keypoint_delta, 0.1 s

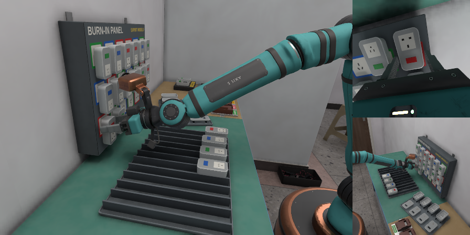R -205 308 650, -95 26 17, -17 0 -99, 69. Camera 437, 2 39 92, 100 -4 0

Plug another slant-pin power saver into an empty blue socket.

R510498497501499501501499501
